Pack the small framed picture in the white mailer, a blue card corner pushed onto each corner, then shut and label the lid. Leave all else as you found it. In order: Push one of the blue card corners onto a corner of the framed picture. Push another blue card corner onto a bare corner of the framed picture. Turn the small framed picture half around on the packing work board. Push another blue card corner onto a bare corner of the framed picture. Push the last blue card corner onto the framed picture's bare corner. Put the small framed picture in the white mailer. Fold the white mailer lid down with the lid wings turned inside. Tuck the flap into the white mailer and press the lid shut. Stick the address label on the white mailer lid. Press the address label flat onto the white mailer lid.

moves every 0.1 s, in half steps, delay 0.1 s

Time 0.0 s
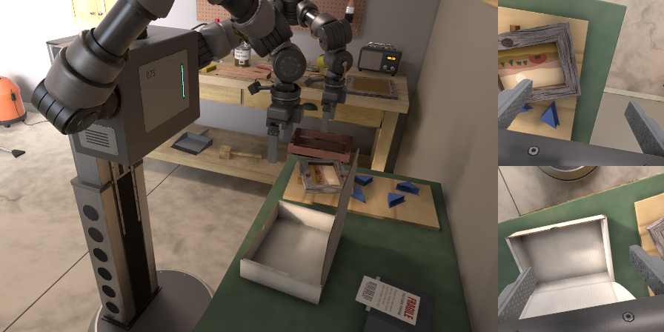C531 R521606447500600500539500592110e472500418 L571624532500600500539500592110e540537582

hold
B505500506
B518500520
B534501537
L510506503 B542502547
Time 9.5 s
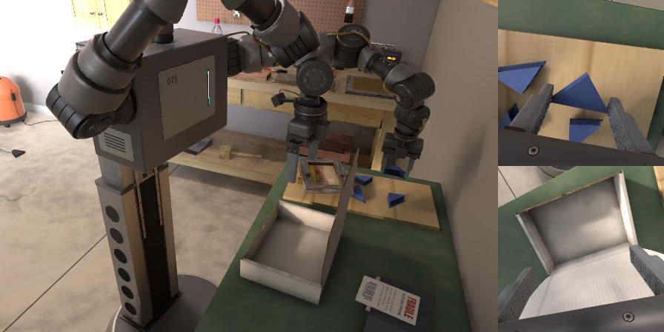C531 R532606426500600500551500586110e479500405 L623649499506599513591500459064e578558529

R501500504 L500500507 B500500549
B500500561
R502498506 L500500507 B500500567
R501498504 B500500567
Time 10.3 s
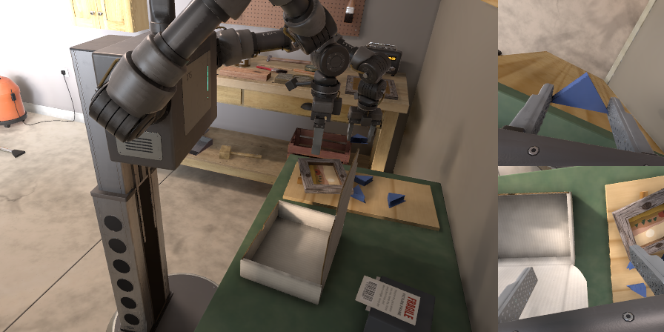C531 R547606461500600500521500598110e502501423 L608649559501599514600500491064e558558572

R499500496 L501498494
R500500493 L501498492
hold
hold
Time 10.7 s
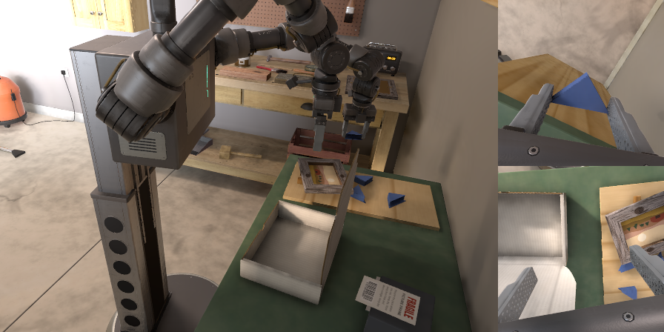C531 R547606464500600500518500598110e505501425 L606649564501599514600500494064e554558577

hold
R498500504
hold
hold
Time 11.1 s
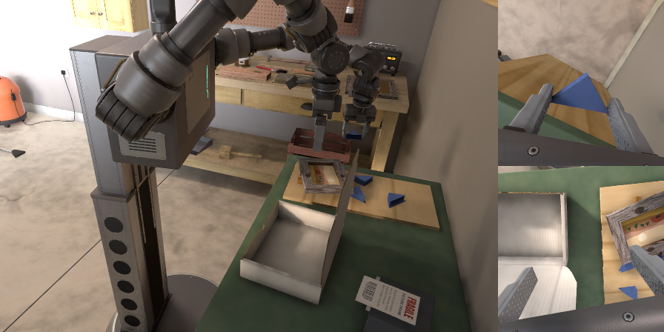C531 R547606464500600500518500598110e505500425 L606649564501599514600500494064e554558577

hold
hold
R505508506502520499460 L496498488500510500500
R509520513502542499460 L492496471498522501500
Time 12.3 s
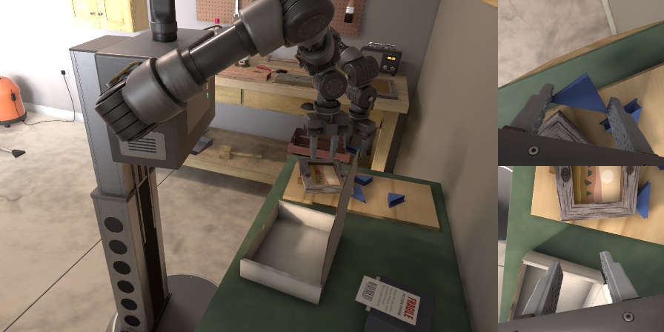C531 R556625473507600502600492506046e521520426 L598648529511599507554500416064e556552567

R519550523509598496500 L496502481
R519552523509598496500 L499500496498504501500
R519552523511600495500e523560515
R521552522513600493500e522562516
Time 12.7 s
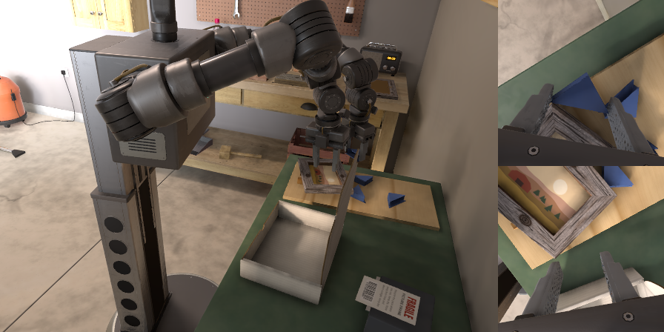C531 R560636478511599502578492438046e528533428 L597648525511599505545500411064e556551564

R521552522513600493500e519562519
R519552519514598495500e517564520 L499500498
R513542515511580495500
R510528510508556497500
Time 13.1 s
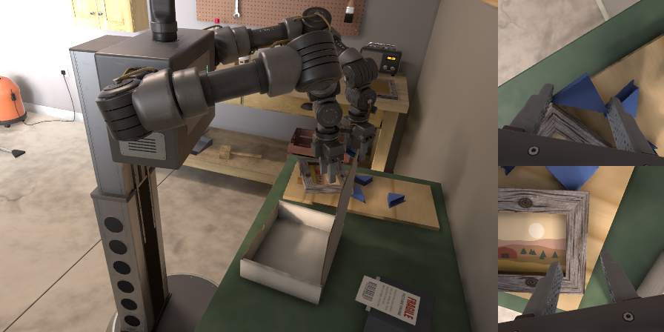C531 R564647482516599501517498402046e532547432 L597648525511599505545500411064e556551564

R505514506503528498500
R501504502502510499500
hold
hold
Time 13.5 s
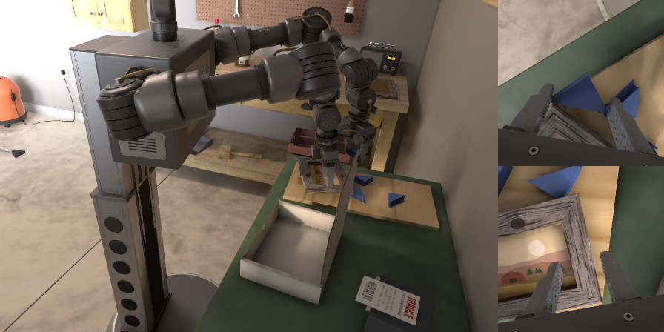C531 R566650484517598500498500400046e533552434 L597649525511599505545500411064e556551564

R500510500
R498520501
R497526500
R499528498
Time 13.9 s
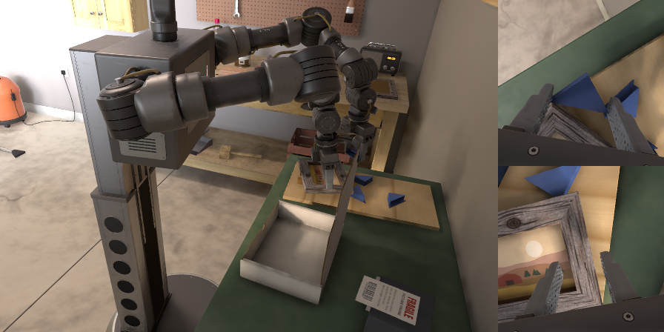C531 R565652484517599500499500400046e533553434 L597649525511599505545500411064e556551564

R500524500
R500518500
hold
hold
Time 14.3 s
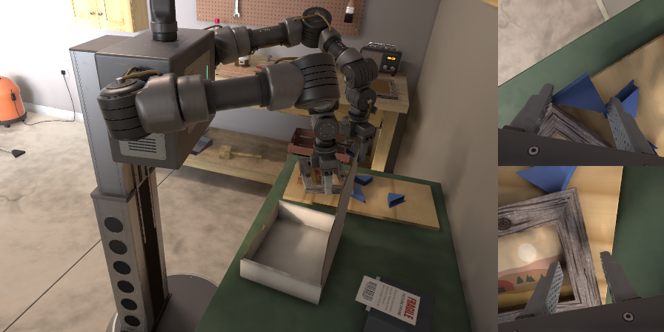C531 R565657483517599500499500400046e534557434 L597649525511599505545500411064e556551564

hold
R500500500500500500460
R500500500500500500460
R500500500500500500460
R500500500500500500465
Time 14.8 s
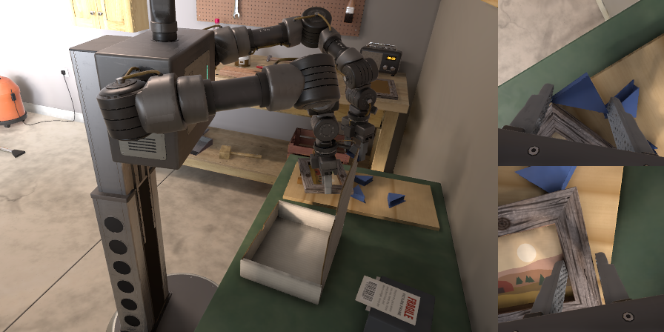C531 R565657484517599500499500400030e534558434 L597649525511599505545500411064e556551564

hold
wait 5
R497500500500506500500
R494500499500510500500
R492500499500514500500
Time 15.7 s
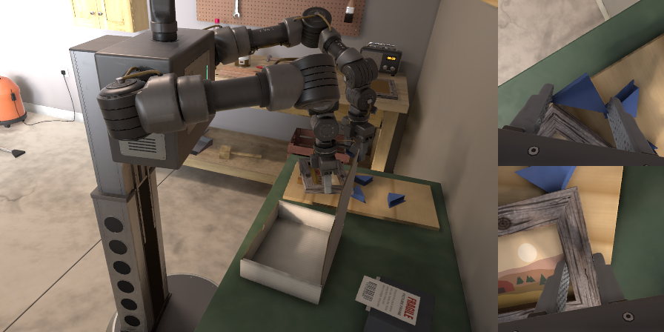C531 R565657483517599500497500400030e534558434 L597649525511599505545500411064e556551564

R492500499500514500500
R490500500500514500500
R490500500500514500500
R493500500500514500500
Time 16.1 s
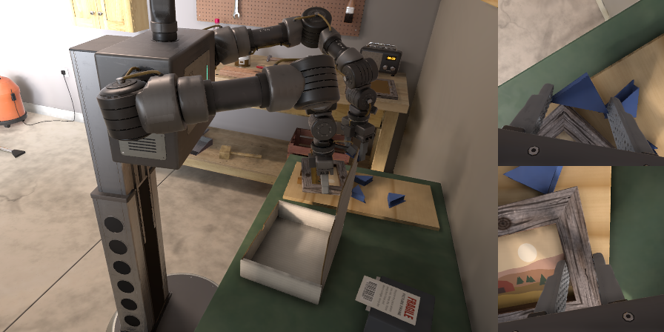C531 R563657483517598498487500401030e534558435 L597649525511599505545500411064e556551564

R493500500500514500500 L500500500
R492500499500514500500 L500510500
R492500499500514500500 L500522500
R492500499500514500500 L498536501
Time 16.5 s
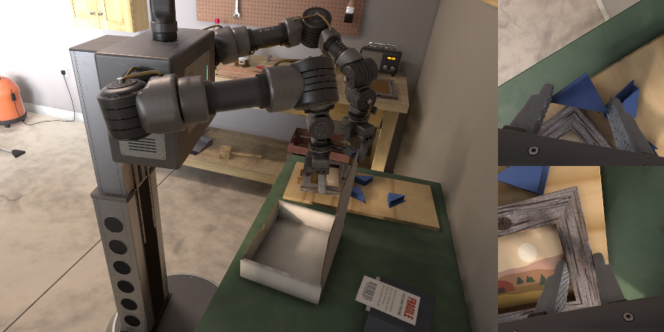C531 R562657483517598496477500403030e534559435 L597649525511599505545500411064e556552564

R493500500500512500500 L498542501
L500538500
L499528498
L499514498
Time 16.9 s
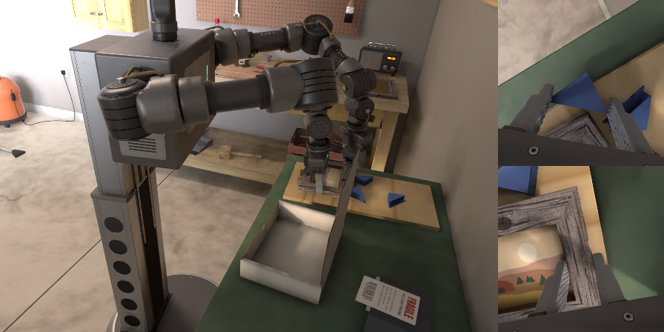C531 R561657483517598495469500405030e534559436 L597657525510599505545500411064e557557564

hold
hold
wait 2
L495500496500498500500
L490498490500496500500
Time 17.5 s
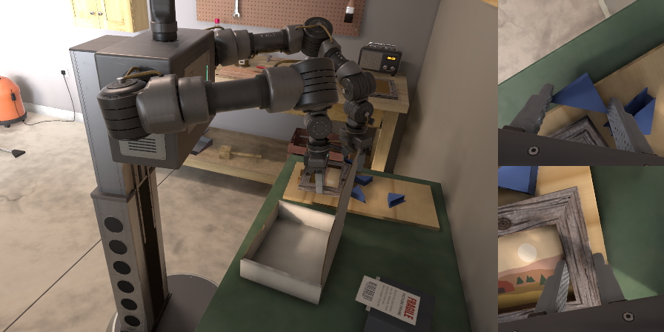C531 R561657483517598495469500405030e534559436 L597659525511599505545500411064e558558563

L489498488
L491496491
L495494494
L498492497
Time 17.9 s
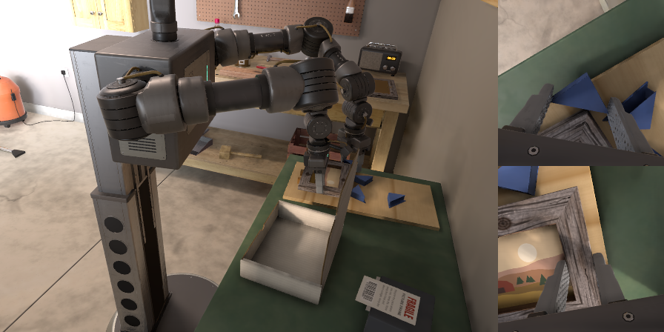C531 R561657483517598495469500405030e534559436 L595659524511599505547500412064e558558563

L495494496
R498500501 L493498493
L493502493496500508500
L494504495492500516500
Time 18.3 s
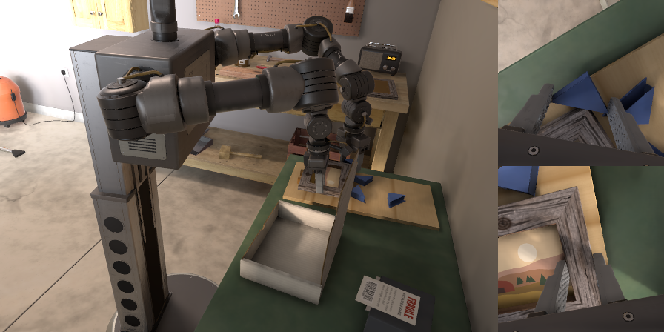C531 R561657483517598495469500405030e534559435 L594658523511599505547500412064e558558563

L495504496492498516500
R501500502500500500500 L492502496492500513500
L490502493496500508500
L490500493498500504500
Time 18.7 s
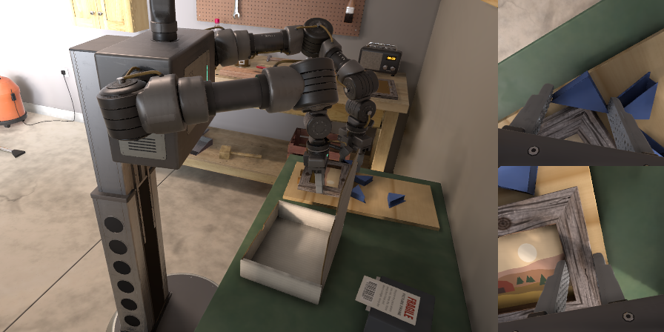C531 R560657483516598495469500405030e534559436 L593658522500600500547500412064e558559563

L493500493
hold
hold
hold
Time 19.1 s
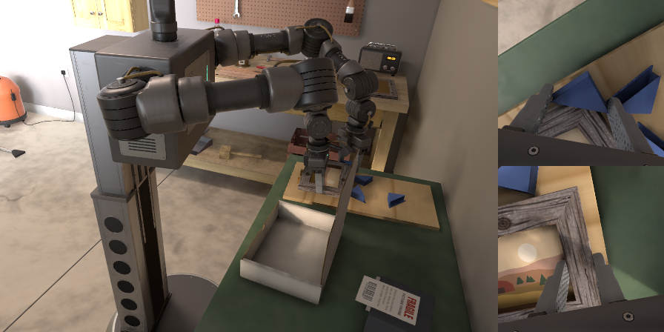C531 R560657483517598495469500405030e534560436 L592658520499600499547500412064e558559563

L500500500500500500522
hold
hold
hold
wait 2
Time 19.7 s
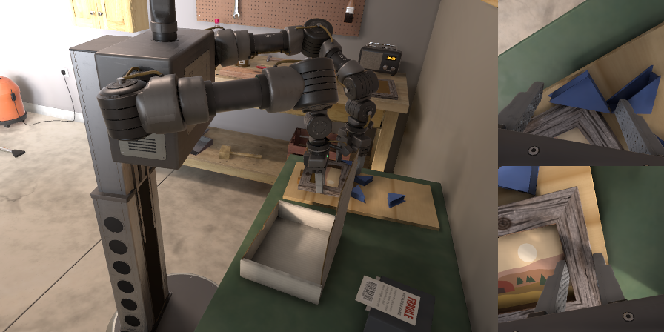C531 R561657483517598495469500405030e534560436 L592658520499600499547500412086e558559563

L506500501500510503500
R499500498 L517500503499526506500
L524502502497536507488
L526500501496536505500
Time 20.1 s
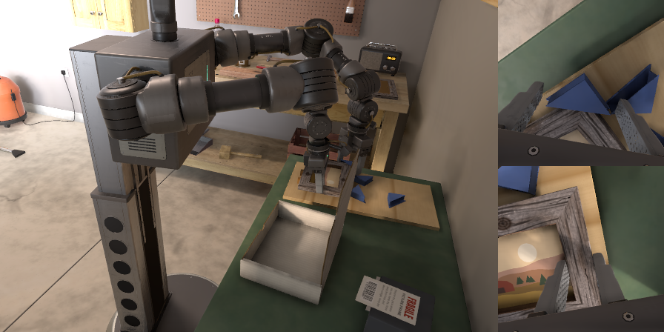C531 R560657483517598495469500405030e534560436 L593658521496600499539500408086e558559561

L520500500498528504463e503508480
Le502510489
hold
hold
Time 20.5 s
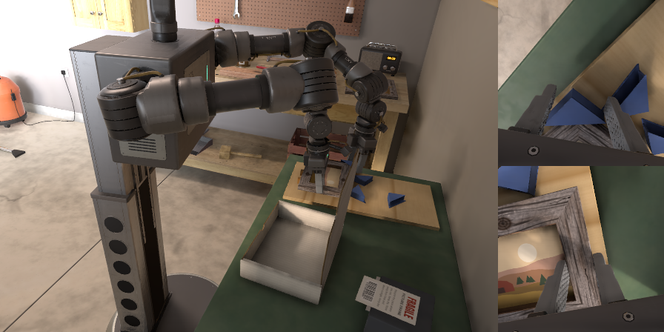C531 R560657483517598495469500405030e534560436 L597659521493600498521500402051e559561557

L493500497500498500500
L483500493500494500500
R500500500 L475500489500490500500
R501500502 L473498487500488500500
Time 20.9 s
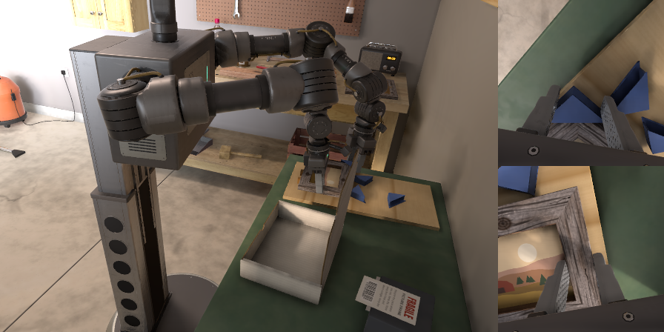C531 R560657483517598495469500405030e534560436 L596659520493600498523500403049e559561558

R502500503 L476500488500490500500
R504500505 L482500489500494500500
R506500505 L484500485500500503500
R507500507 L484500482500508503500
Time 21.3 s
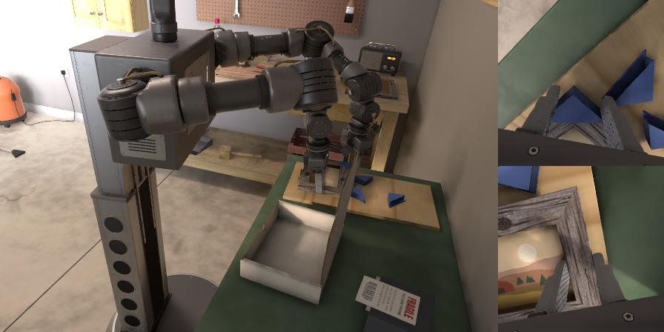C531 R560657483516598495471500404030e534559436 L592659519494600499529500404050e558561560

R509500509 L486500481497512502500
hold
hold
hold
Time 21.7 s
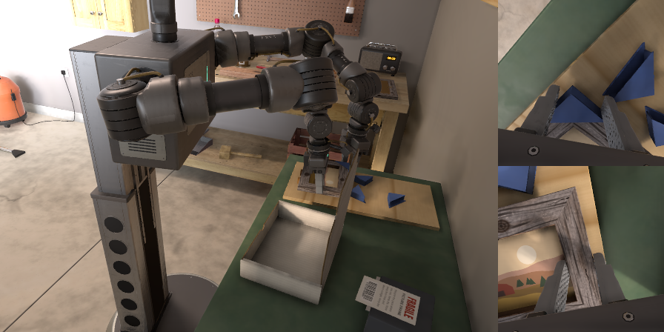C531 R560657483515599493470497405030e534560437 L591659518495600500524501403051e558560559

hold
R505498511 L492500489
R503498508 L495500494496500505507
R504498505 L502500496
R502498503 L507498500
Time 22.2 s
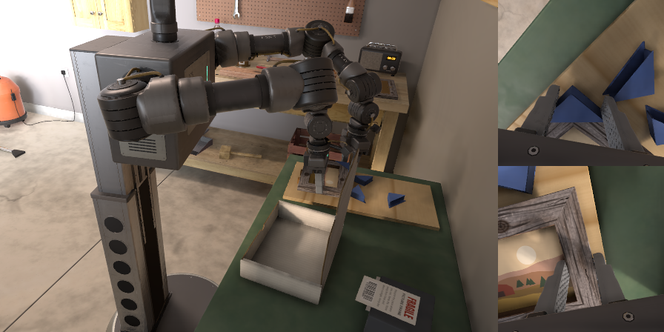C531 R560657483515599493470498405030e534560437 L591659518494600500523501403051e558560559

R501498502 L507490500
L504478499498498501525
L504460492497492500500
L510446483497478500500
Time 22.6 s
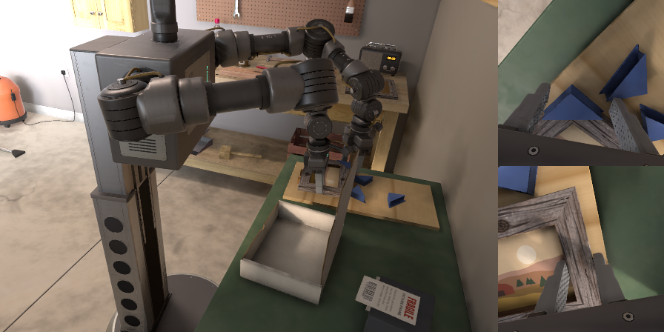C531 R560657483516599494469500405030e534560436 L592656518493600498525500403078e558559559

L525446460496450498500
L542458435493422497500
L551468424492408499500
L552478422490404500500
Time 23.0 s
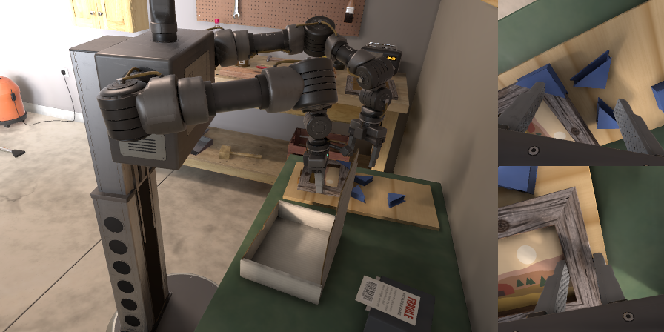C531 R560657483516598494469499405030e534560436 L599645508497600492563496422082e558557555

L551492424488404501500
L548510426487404502500
L547526429485404503500
L548538430484408505500
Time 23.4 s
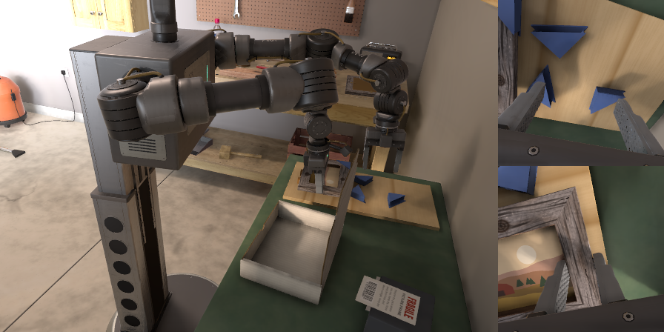C531 R560657483516598494469499405030e534560436 L610645492504599483598493482082e559563542

L545544433484414505500
L539542442485424503500
L528530460490444503500
L518516474493466500500e486520453
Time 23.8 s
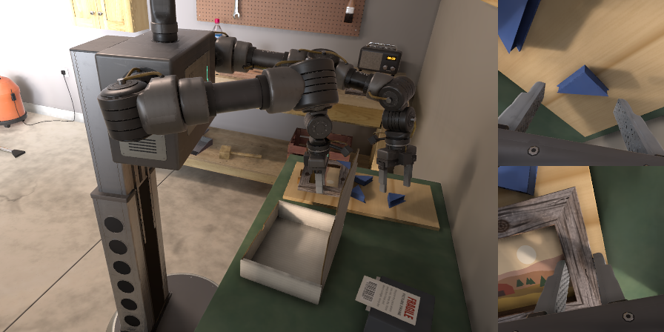C531 R560657483516599494469500405030e534560436 L618654479512597477591499542082e557574525

L509506489497484500500e494506477
hold
hold
hold
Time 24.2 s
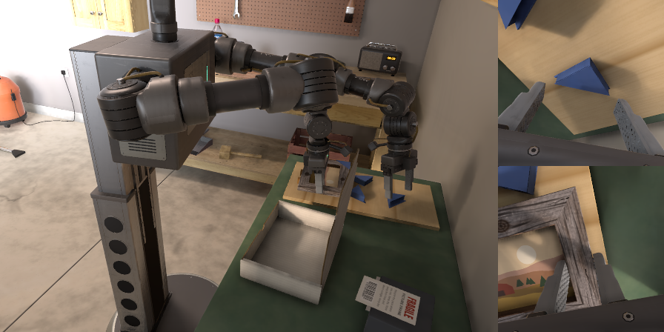C531 R560657483516599494469500405030e534560436 L620655477514596477586500551082e555577518

hold
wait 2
L500500500
hold
hold
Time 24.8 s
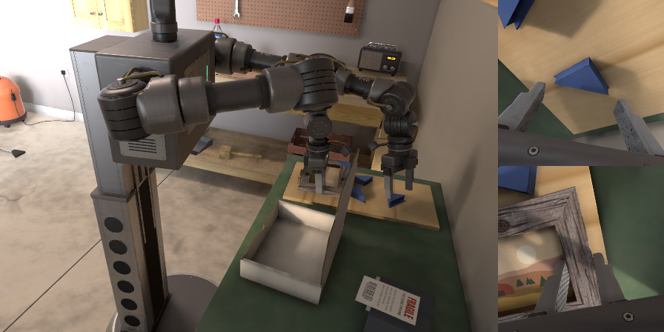C531 R560657483516599494469500405030e534560436 L620655477514596476586500551082e555577519

hold
L500510500
L500522500
L499532498
L499534498
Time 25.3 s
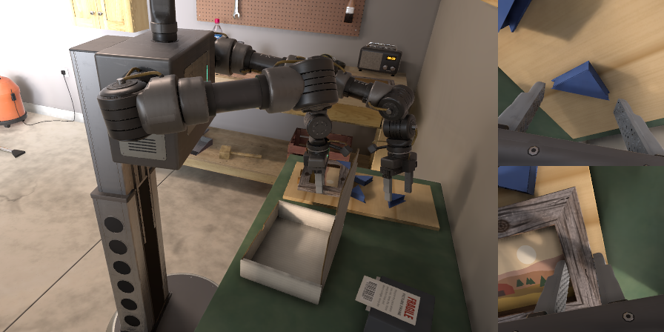C531 R560657483516599494469500405030e534560436 L620658477514596476586500551082e554579517

L500526500
L500514500
hold
L500500500
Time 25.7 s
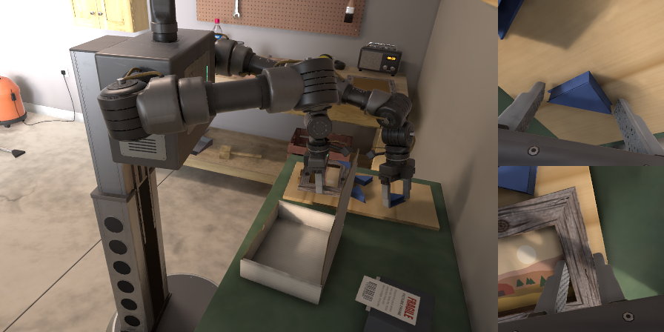C531 R560657483516599494469500405030e534560436 L620663477514596477586500551082e553583515

L500500500500498500482
hold
hold
hold
hold
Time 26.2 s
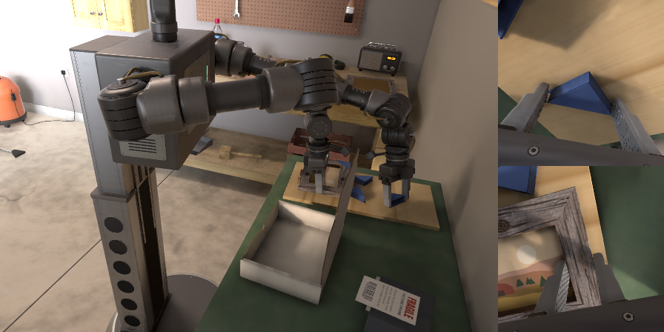C531 R560657483516599494469500405030e534560436 L620663477514596477586500552072e553583514

hold
hold
hold
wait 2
L500488500500500500497
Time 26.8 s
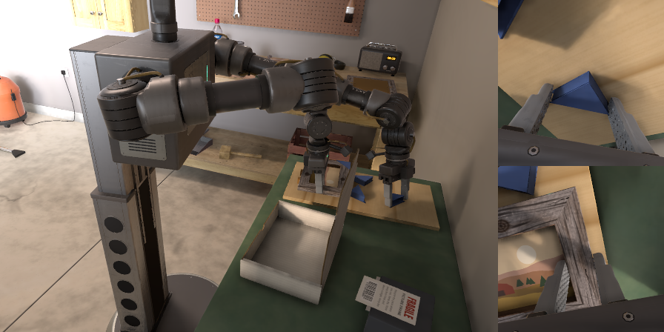C531 R560657483516599494469500405030e534560436 L620663477514596477586500552065e553583514

L500474500500500500496
L498454501500500500509
L492444506
L478448521
